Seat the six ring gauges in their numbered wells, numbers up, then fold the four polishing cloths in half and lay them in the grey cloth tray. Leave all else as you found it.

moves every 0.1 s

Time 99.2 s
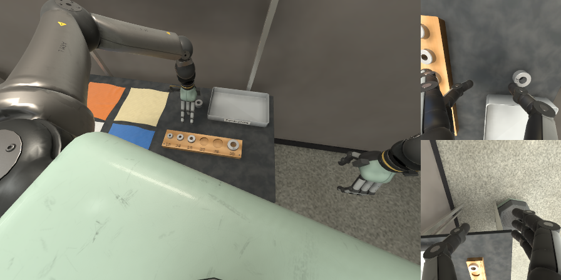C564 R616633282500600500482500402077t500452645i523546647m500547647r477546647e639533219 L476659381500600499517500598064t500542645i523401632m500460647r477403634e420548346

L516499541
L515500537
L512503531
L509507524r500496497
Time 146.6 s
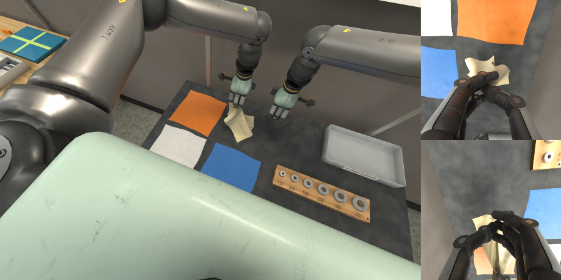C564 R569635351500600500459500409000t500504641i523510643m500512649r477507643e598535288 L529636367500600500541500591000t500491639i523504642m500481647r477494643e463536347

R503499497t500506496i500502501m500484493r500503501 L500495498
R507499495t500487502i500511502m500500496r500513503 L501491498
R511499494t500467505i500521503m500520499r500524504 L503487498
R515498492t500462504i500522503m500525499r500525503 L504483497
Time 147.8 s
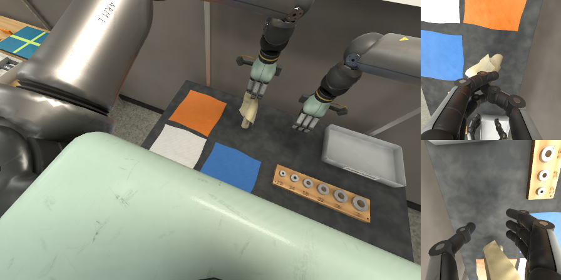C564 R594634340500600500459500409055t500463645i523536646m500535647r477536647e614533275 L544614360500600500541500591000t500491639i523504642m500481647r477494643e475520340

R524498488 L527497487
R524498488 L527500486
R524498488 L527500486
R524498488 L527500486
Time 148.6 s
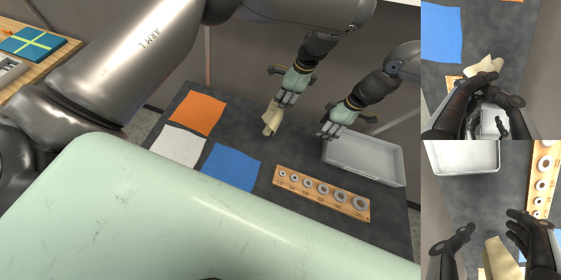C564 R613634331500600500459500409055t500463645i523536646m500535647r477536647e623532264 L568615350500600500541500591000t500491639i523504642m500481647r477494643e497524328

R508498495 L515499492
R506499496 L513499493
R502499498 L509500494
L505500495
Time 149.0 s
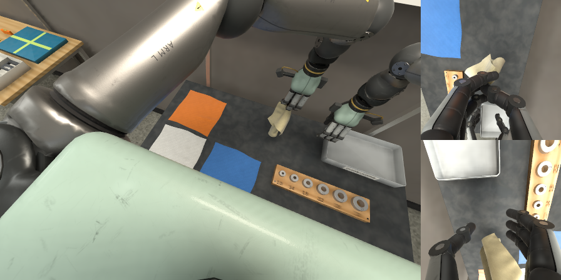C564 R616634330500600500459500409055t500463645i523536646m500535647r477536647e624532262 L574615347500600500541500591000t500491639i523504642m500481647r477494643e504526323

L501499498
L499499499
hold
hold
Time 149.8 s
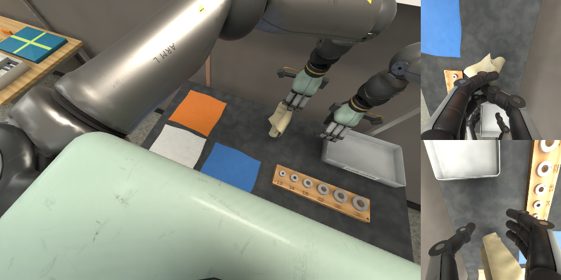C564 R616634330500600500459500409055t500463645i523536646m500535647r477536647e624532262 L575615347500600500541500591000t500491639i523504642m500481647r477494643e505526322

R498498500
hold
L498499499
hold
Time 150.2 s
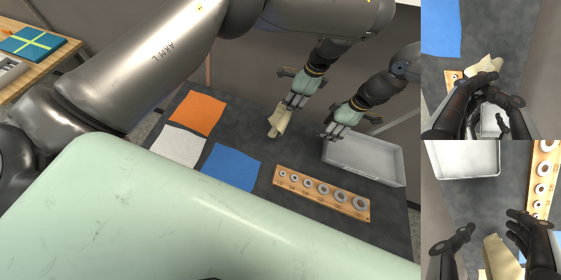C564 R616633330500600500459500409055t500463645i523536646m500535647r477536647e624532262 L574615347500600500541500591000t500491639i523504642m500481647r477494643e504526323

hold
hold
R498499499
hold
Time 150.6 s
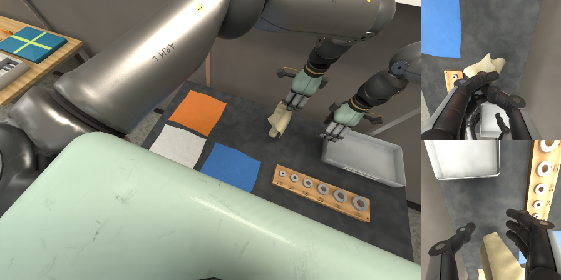C564 R616633330500600500459500409055t500463645i523536646m500535647r477536647e624532262 L574615347500600500541500591000t500491639i523504642m500481647r477494643e504526322

L497500499
L496501499
L494503500
L491505502
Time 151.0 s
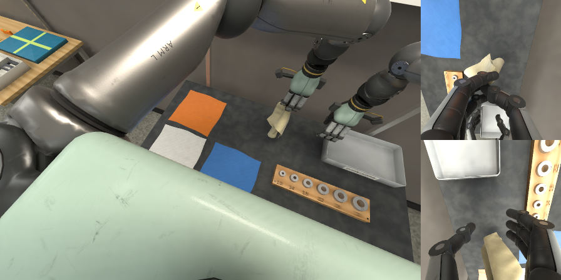C564 R616633330500600500459500409055t500463645i523536646m500535647r477536647e624532262 L573616347500600500541500591000t500491639i523504642m500481647r477494643e503526324

L489507503
L487510504
L485512504
L483513505
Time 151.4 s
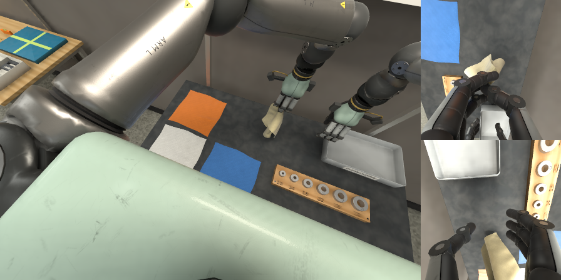C564 R616633330500600500459500409055t500463645i523536646m500535647r477536647e624532262 L568621350500600500541500591000t500491639i523504642m500481647r477494643e499528328

L482514506
L482515506
R498499499 L482516506
R496500500e495498507 L482516506
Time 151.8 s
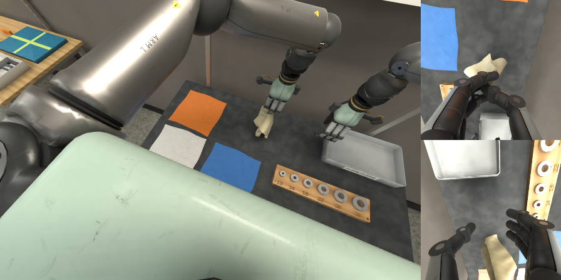C564 R616634330500600500459500409055t500463645i523536646m500535647r477536647e624532262 L561628353500600500541500591000t500491639i523504642m500481647r477494643e493531333

R493501502e495499507 L482516507
R489502504 L481516507
R486504504 L481517506
R483505506 L482516506
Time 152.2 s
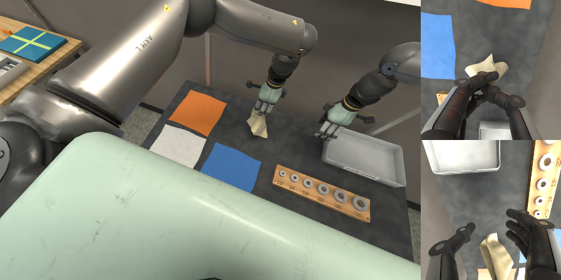C564 R611635332500600500459500409055t500463645i523536646m500535647r477536647e623532264 L554636356500600501541499591000t500491639i523504642m500481647r477494643e487534338

R480506507 L482516506
R478507508 L482516506
R476507509 L482516506e493506504
R475507509 L482516507e493507504
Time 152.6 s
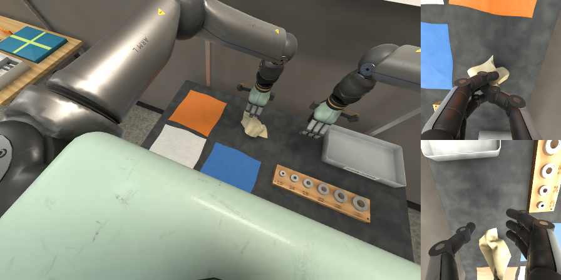C564 R602639336500600500459500409055t500463645i523536646m500535647r477536647e619534270 L546643359500600500541500591000t500491639i523504642m500481647r477494643e482537341

R475508509 L483516506
R476508509 L482517506
R476508509 L482516506
R477507509 L482516506
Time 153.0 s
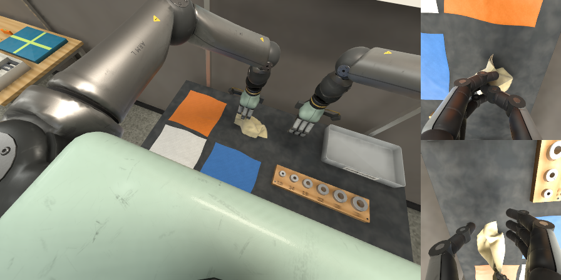C564 R592643341500600500459500409055t500463645i523536646m500535647r477536647e614538276 L539651362500600500541500591000t500491639i523504642m500481647r477494643e477542343

R477507509 L483516506
R476508508 L483515506
R476508508 L484514505
R477507509 L486513505
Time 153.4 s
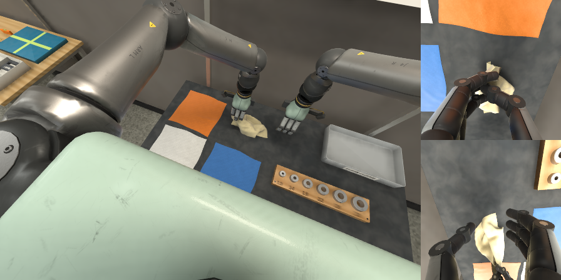C564 R582647345500600500459500409055t500463645i523536646m500535647r477536647e607541282 L533658365500600500541500591000t500491639i523504642m500481647r477494643e473545345

R478507508 L488511505
R481506507 L489510503
R483506506 L490509502
R485505505 L491507502
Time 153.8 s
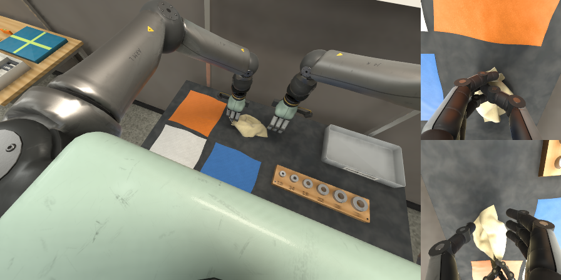C564 R574650349500600500459500409055t500463645i523536646m500535647r477536647e601544287 L528663367500600500541500591000t500491639i523504642m500481647r477494643e470548346

R488503503 L493505502
R491502502 L495504501
R494501501 L496503500
R497500500
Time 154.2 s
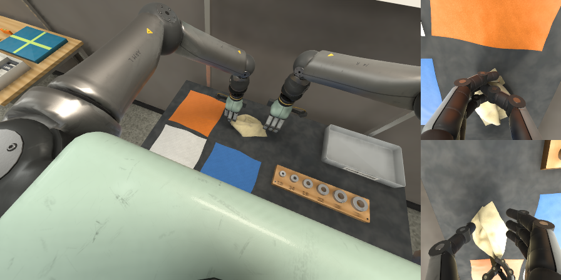C564 R571651350500600500459500409055t500463645i523536646m500535647r477536647e598546289 L526665368500600500541499591000t500491639i523504642m500481647r477494643e469550346

hold
L500499499
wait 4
L501499499
R501499498
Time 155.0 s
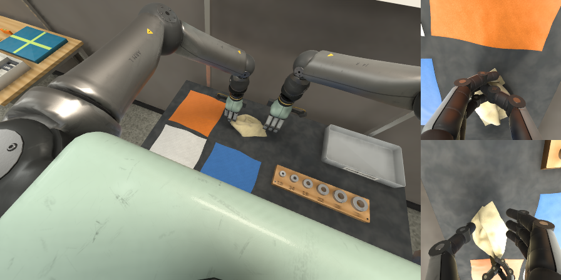C564 R571651350500600500459500409055t500463645i523536646m500535647r477536647e598546289 L527665368500600500541499591000t500491639i523504642m500481647r477494643e469550346

hold
R500499499
hold
hold
hold
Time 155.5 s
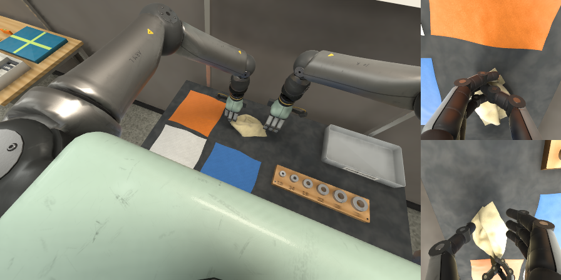C564 R571651350500600500459500409055t500463645i523536646m500535647r477536647e598546289 L527665368500600500541499591000t500491639i523504642m500481647r477494643e469550346

R501503500500500499500
R504508501
R506514503499500498500
R509519504499500497500
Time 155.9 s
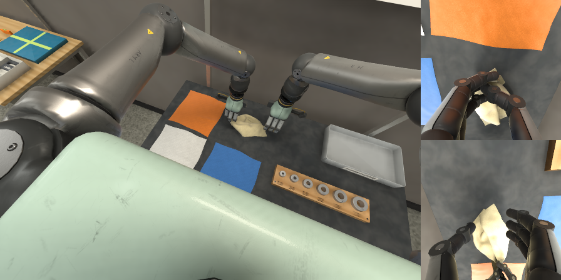C564 R573655351502600499459500409055t500463645i523536646m500535647r477536647e596548291 L527665368500600500541499591000t500491639i523504642m500481647r477494643e469550346

R510523505499500497500
R511524506499500497500
R510523505499500496500
R508521504499500497500
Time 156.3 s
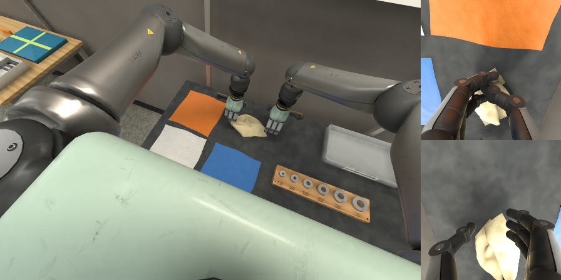C564 R577666354506600497459500409055t500463645i523536646m500535647r477536647e588556294 L527665368500600500541499591000t500491639i523504642m500481647r477494643e469550346

R505519502500500498500
R504518501
R502515499
R501512498
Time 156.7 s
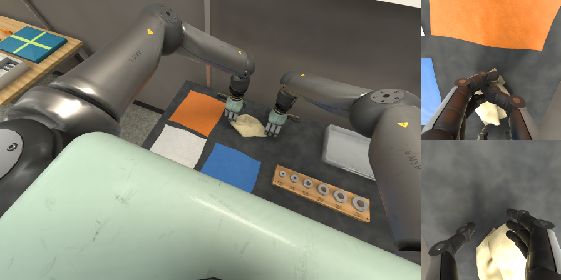C564 R580674355508600496459500409055t500462645i523536646m500535647r477536647e583562295 L527665368500600500541499591000t500491639i523504642m500481647r477494643e469550346

R500508499
R499506498
hold
hold
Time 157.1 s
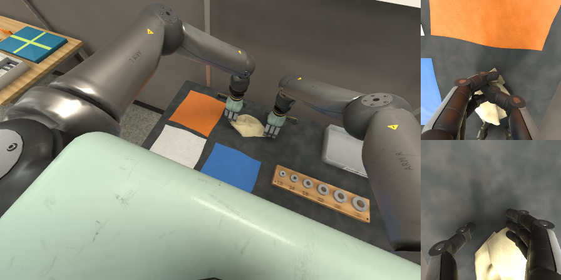C564 R580677355508600497459500409055t500462645i523536646m500535647r477535646e582565295 L527665368500600500541499591000t500491639i523504642m500481647r477494643e469550346

hold
R499500497 L500499499
R498500494
R496500491
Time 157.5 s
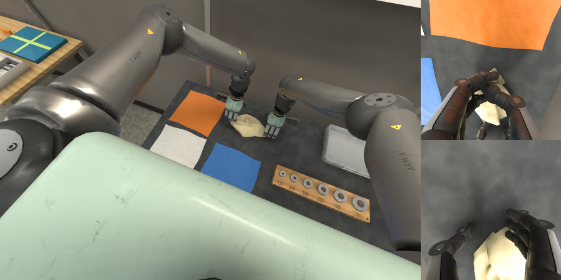C564 R579677354508600497459500409055t500462645i523536646m500535647r477533646e583564294 L527665368500600500541500591000t500491639i523504642m500481647r477494643e469550346

R495500487r500503501
R494500484r500505501
R493500482r500506501
R492500481r500507501
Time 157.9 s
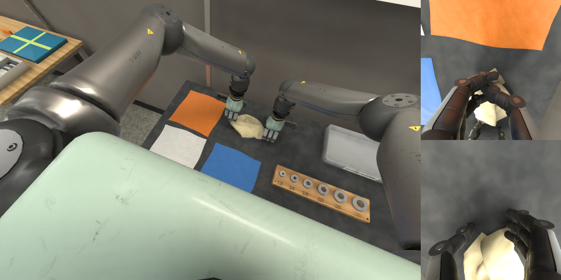C564 R576677349508600497459501409055t500462645i523536646m500535647r477532646e588563292 L527665368500600500541499591000t500491639i523504642m500481647r477494643e469550346

R492500481r500508501
R491500482r500508501
R491500482r500508501
R491500482
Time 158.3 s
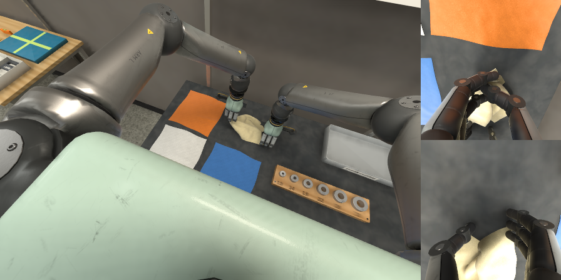C564 R573677342508600497459501409055t500463645i523536646m500535647r477535646e593562290 L527665368500600500541499591000t500491639i523504642m500481647r477494643e469550346

R490500482r500507501
R490500482r500507501
R490500482
R490500483
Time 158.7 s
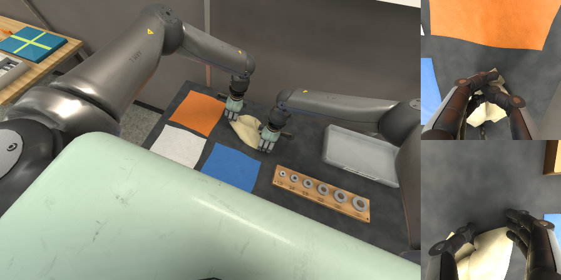C564 R568677335508600497459501409055t500463645i523536646m500535647r477536647e597561288 L527665368500600500541499591000t500491639i523504642m500481647r477494643e469550346

R491500485
R492500487
R493500489
R495500491
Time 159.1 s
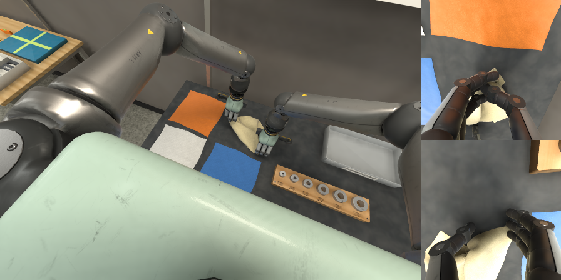C564 R565677331508600497459501409055t500463645i523536646m500535647r477537647e598561287 L527665368500600500541499591000t500491639i523504642m500481647r477494643e469550346

R497500493
R498500495r500504501
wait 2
Rr500503500
R500499498
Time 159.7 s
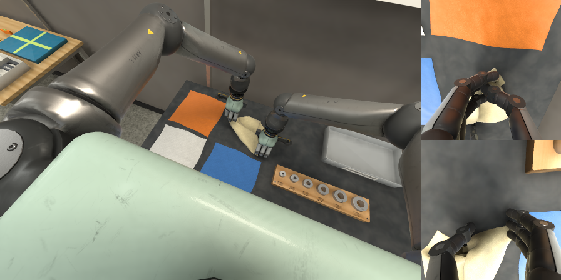C564 R565677330508600497459500409055t500463645i523536646m500535647r477537647e599561287 L527665368500600500541499591000t500491639i523504642m500481647r477494643e469550346

R500494498500500500500
R500486499
R501476501501500501500r500498500
R503471503501500502500r500497500e509480497
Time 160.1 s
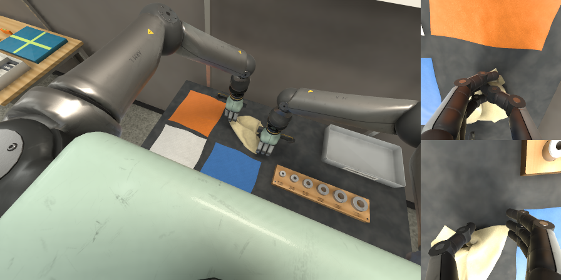C564 R565670330507600498459501409055t500463645i523536646m500535647r477539647e601558286 L527665368500600500541499591000t500491639i523504642m500481647r477494643e469550346

R508471509501500503500r500497500
R513476516
R517484521501500502500
R519490525501500503500
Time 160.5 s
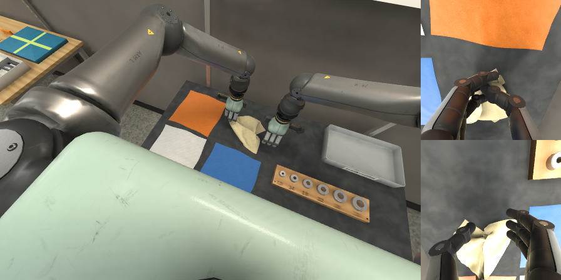C564 R572661338503600499459500409055t500463645i523536646m500535647r477537647e604551285 L527665368500600500541499591000t500491639i523504642m500481647r477494643e469550346

R519493524
R517495521501500502500
R513496515
R508497509
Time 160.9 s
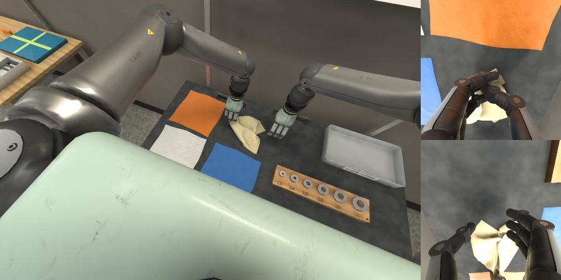C564 R578659346500600500459500409055t500463645i523536646m500535647r477537647e602551286 L527665368500600500541499591000t500491639i523504642m500481647r477494643e469550346

R503498504501500500500
hold
hold
Rt500501500
R495501499t500504500i500496500m500496500r500496500
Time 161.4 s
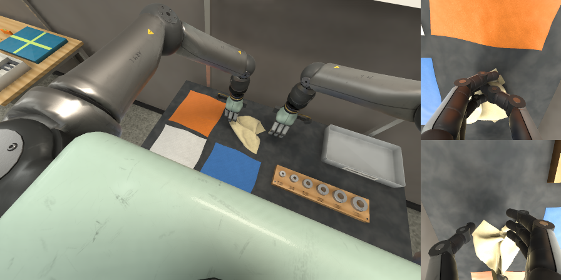C564 R579659347500600500459500409055t500463645i523536646m500535647r477537647e602551286 L527665368500600500541499591000t500491639i523504642m500481647r477494643e469550346

R489504500t500505500i500495500m500495500r500495500
R482507500t500505500i500495500m500495500r500494500
R477509500499500500500t500501500i500499500m500499500r500499500
R473510501t500507499i500497500m500497500r500496499
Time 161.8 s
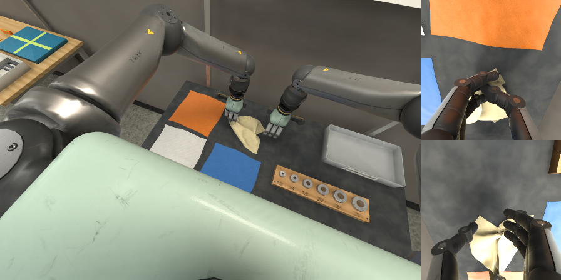C564 R572662348500600500459500409046t500467645i523531647m500531647r477532647e598553289 L527665368500600500541499591000t500491639i523504642m500481647r477494643e469550346

R472512501t500502500i500499500m500499500r500498500
R474515500t500504500i500498500m500498500r500497500
R478516500t500499500r500499500
R485517499
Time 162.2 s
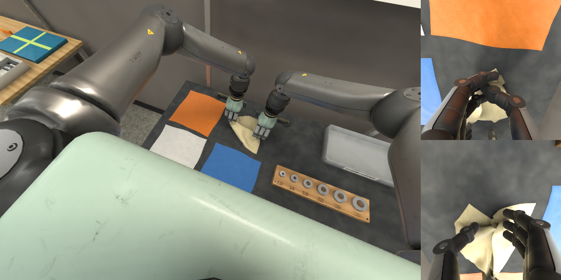C564 R561669349500600499459499409042t500470645i523530647m500529647r477529647e590559292 L527665368500600500541499591000t500491639i523504642m500481647r477494643e469550346

R491517500t500499500
R496516499
R499513498
R500510498
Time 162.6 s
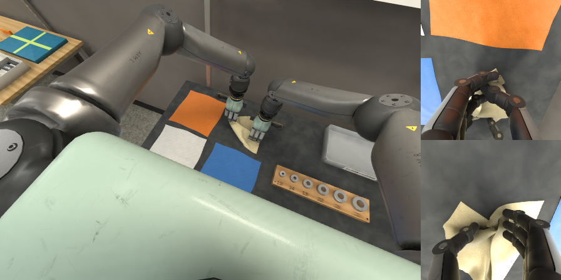C564 R559676349500600499459499409042t500469645i523530647m500529647r477529647e586564293 L527665368500600500541499591000t500491639i523504642m500481647r477494643e469550346

R500507499500500500500
Rm500501500
R500502498
Ri500499500
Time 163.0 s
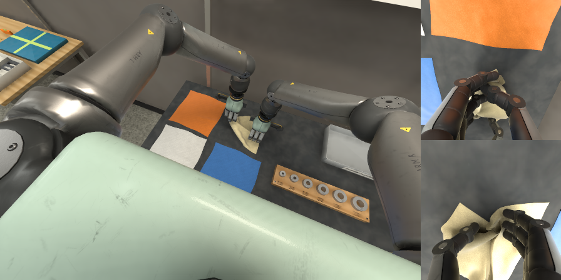C564 R559678349500600499459499409042t500469645i523530647m500529646r477529647e586565293 L527665368500600500541499591000t500491639i523504642m500481647r477494643e470550346

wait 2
R501502499t500495500i500503500m500504500r500504500
R501502501t500491500i500507500m500508500r500509500
R502502502t500485500i500512500m500510500r500514499
R502502502t500480500i500516500m500512500r500517499
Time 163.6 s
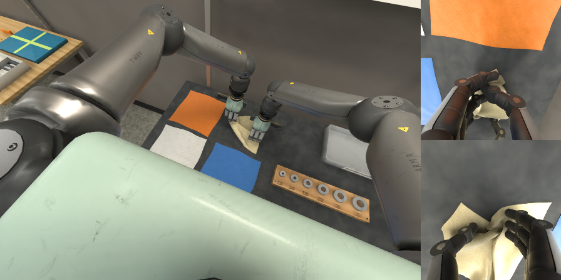C564 R559678350500600499459499409052t500465644i523535646m500535646r477535646e585565294 L527665368500600500541499591000t500491639i523504642m500481647r477494643e470550346

R501501501t500477500i500519500m500513500r500519499
R502501502t500474499i500522499m500516500r500513500
R502501502t500474497i500522497m500518499r500508500
R502501502t500475496i500521497m500517499r500506501
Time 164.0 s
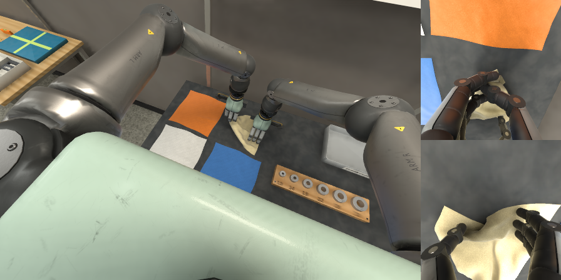C564 R560678352500600499459499409090t500442644i523557646m500550646r477553646e583565294 L527665368500600500541499591000t500491639i523504642m500481647r477494643e469550346

R502501502t500478495i500510499m500519498r500508500
R501500501t500480495i500503502m500520498r500510501
R501500501t500496501i500501502m500515498r500513500
R501500502t500503504i500504502m500506501r500514500
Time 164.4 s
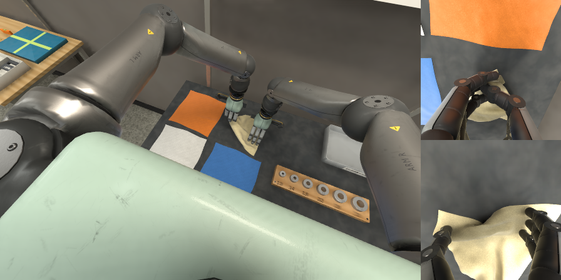C564 R561678353500600499459499409126t500420640i523568646m500572645r477564647e582566294 L527665368500600500541499591000t500491639i523504642m500481647r477494643e469550346

R502500502t500505505m500502502r500514499
R502500502t500502503i500504501r500514497
R502500502t500501502i500503500m500499501r500508498
R502500502i500503500r500498501
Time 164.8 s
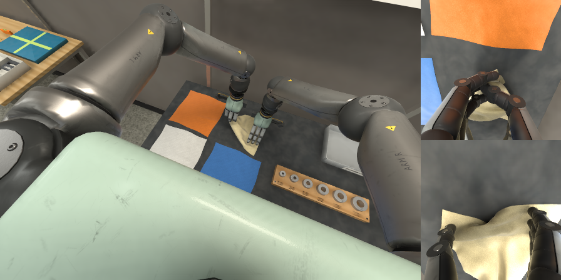C564 R562678355500600499459500409126t500425645i523574647m500575646r477581645e580566295 L527665369500600501541499591000t500491639i523504642m500481647r477494643e470550346

R502501503i500501500r500495501
R503501504r500497501
R502501503t500496499i500499500r500497500
R502501502
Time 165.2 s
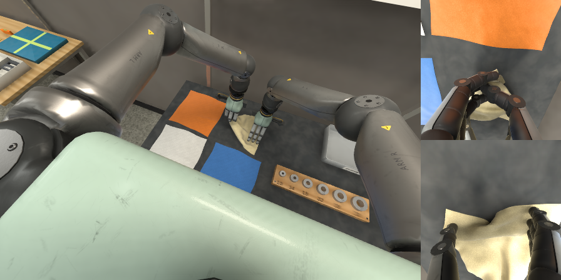C564 R562678357500600500459500409126t500427647i523575647m500574647r477576646e579567296 L527665369500600500541499591000t500491639i523504642m500481647r477494643e470550346

R502501501499500501500t500495498
hold
Rt500495497
hold
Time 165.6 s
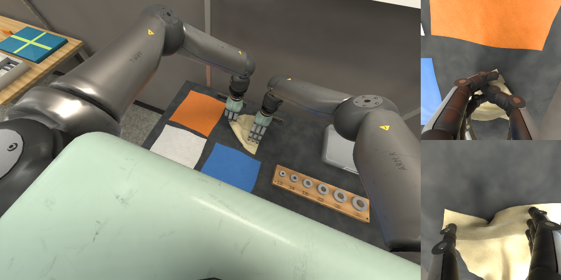C564 R562678358500600500459500409126t500426646i523574646m500574647r477574646e578567296 L527665369500600500541499591000t500491639i523504642m500481647r477494643e470550346

L500499499
hold
hold
Rt500497498i500499500
Rt500501499i500497500m500498500r500498500
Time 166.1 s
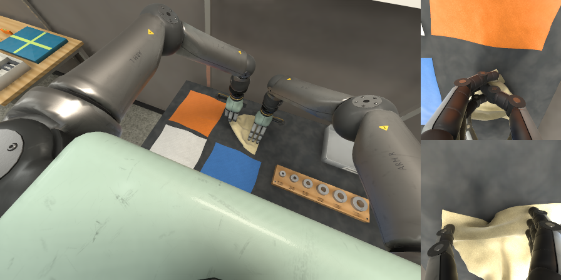C564 R562678357500600500459500409126t500423644i523574646m500574647r477574646e578567296 L527665368500600500541499591000t500491639i523504642m500481647r477494643e470550346

R501498498t500506500i500494500m500495500r500494500
R500495498t500510501i500491500m500492500r500491500 L499499499
R500491498t500512501i500490500m500490500r500490500
R499487497t500512501i500490500m500490500r500490500 L498499498
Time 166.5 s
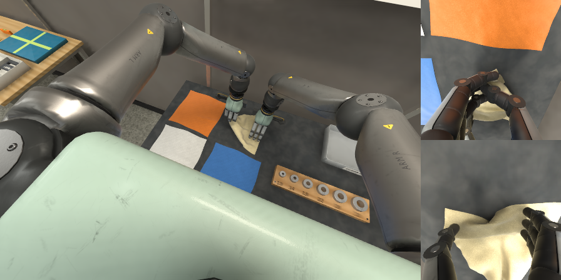C564 R562676357500600499459499409112t500434645i523563647m500563647r477563647e579566295 L527665368500600500541499591000t500491639i523504642m500481647r477494643e469550346

R498487495t500509500i500490500m500489500r500490500 L497500498
R496489493t500507500i500489500m500489500r500490500
R494493492t500506500i500489500m500489500r500489500 L498500499
R493497490t500506500i500489500m500489500r500489500 L497500499
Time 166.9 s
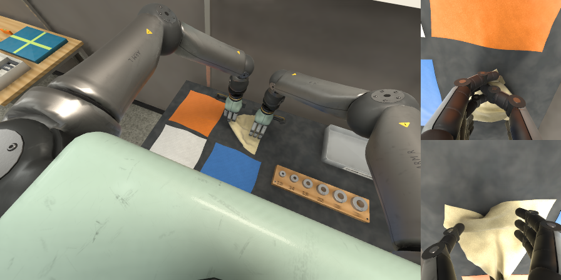C564 R560672355500600499459499409090t500442645i523550646m500550647r477550647e583562295 L526666368500600500541499591000t500491639i523504642m500481647r477494643e468550346

R493501490t500508500i500489500m500489500r500488500 L497501499
R494504492t500509500i500495500m500495500r500495500 L498500499
R496506493t500509500i500495500m500495500r500495500 L498500499
R498507496t500510500i500496500m500496500r500496500 L497500499
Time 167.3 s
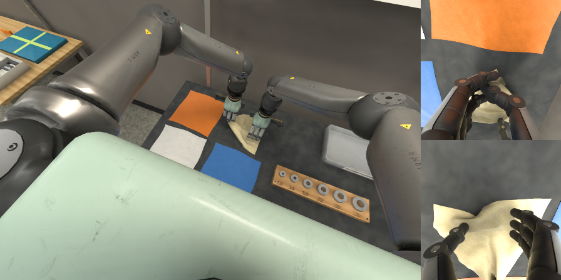C564 R558674352500600499459499409073t500451645i523542646m500542647r477542647e584563294 L525666368500600500541499591000t500491639i523504642m500481647r477494643e468550346

R499507498t500506500i500499500m500500499r500499500
R499506498t500508500i500494500m500494500r500494500 L498500499
R500505498t500498500i500499500m500499500r500499500 L498500499
R500504499t500501499i500499500m500499500
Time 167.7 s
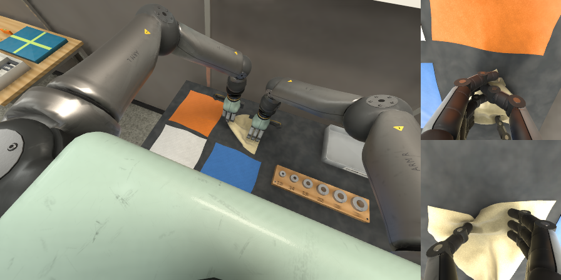C564 R558677352500600499459499409065t500456645i523539646m500539647r477538647e583565294 L524667368500600500541499591000t500491639i523504642m500481647r477494643e467550346

R500502499i500499500m500499500r500499500 L499499499
R500501498t500511499i500494500m500494500r500494500 L499499499
R500501498t500519498i500490499m500490499r500490499
Ri500490499m500490499r500489499
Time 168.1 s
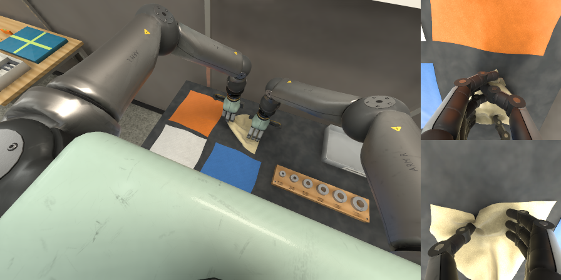C564 R558678352499600499459499409049t500466644i523534646m500532646r477533646e582566294 L524667369500600500541499591000t500491639i523504642m500481647r477494643e467550347

Rt500512498i500491499m500492499r500491499
Ri500493500m500494500r500493500
Rt500501500i500494500
Rt500499501
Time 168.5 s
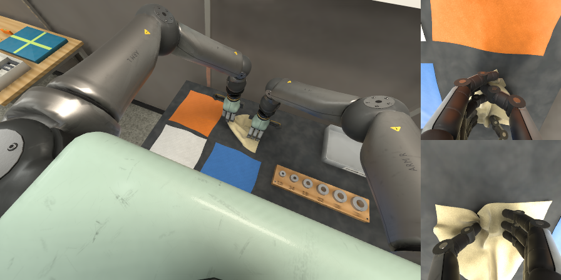C564 R558678352499600499459498409035t500473643i523528646m500526646r477528646e582566295 L524667369500600500541499591000t500491639i523504642m500481647r477494643e467550347

Rt500498501
Rt500498501
Rt500498501
Rt500498501
Rt500505499i500495500m500497500r500493499
Rt500514496i500490498m500492498r500488497
Rt500523492i500486497m500487497r500484496
